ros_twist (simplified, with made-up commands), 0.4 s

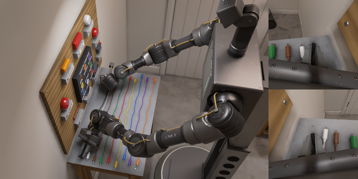R 660 -263 877, 27 -71 -64, -94 -35 -1, 11. L 656 274 877, 27 72 -64, 94 -35 0, 11. Base. Camera 288 861 2198, 11 -62 -78, -98 -20 1

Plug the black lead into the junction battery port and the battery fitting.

right_twist: {linear: {x: -0.031, y: 0.016, z: 0.050}, angular: {x: 0.12, y: -0.22, z: 0.49}}
right_gripper: {position: 0.000}
left_twist: {linear: {x: -0.033, y: -0.016, z: 0.092}, angular: {x: -0.12, y: -0.20, z: -0.43}}
left_gripper: {position: 0.000}
cmd_vel: {linear: {x: 0.000, y: 0.000}, angular: {z: 0.000}}
